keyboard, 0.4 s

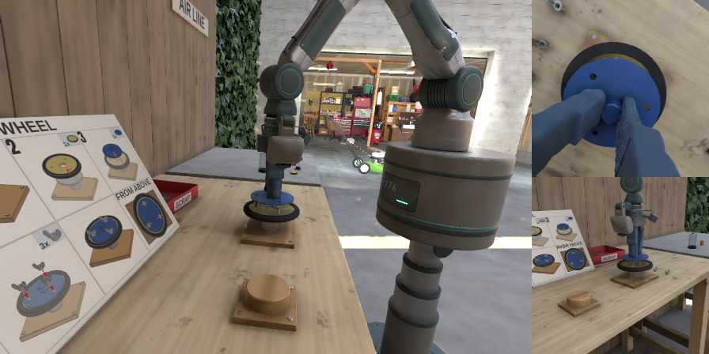R 29 198 646, 0 100 1, 14 1 -99, 18. Base. Camera 1122, 1 24 97, 100 -5 0

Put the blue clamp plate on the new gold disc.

> f5 s1 x6
